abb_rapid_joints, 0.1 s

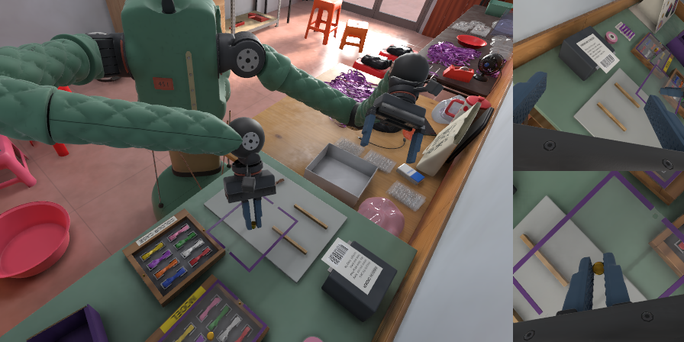R joints 110 11 -104 110 -105 75 95, 686 196 87, 49 7 -87, 14 -99 0, 13. L joints 9 61 31 126 -95 80 16, 616 519 235, 75 -40 -53, -32 -92 24, 110. Torso joints 450. Camera 1037 120 655, -67 14 -73, 15 99 6
T_ROB_R: MoveAbsJ [110.1,10.7,-103.8,109.7,-105.1,74.7,95.0], vmax, fine, tool0;
T_ROB_R: g_MoveTo 13.0;
T_ROB_L: MoveAbsJ [8.8,60.8,30.6,126.3,-94.7,79.8,16.3], vmax, fine, tool0;
T_ROB_L: g_MoveTo 110.0;
Set_torso [450.2];

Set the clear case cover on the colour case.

T_ROB_R: MoveAbsJ [110.5,16.9,-105.1,113.8,-105.8,74.4,93.7], vmax, fine, tool0;
T_ROB_R: g_MoveTo 0.0;
T_ROB_L: MoveAbsJ [8.7,60.6,30.7,126.3,-94.8,79.8,16.2], vmax, fine, tool0;
Set_torso [451.5];
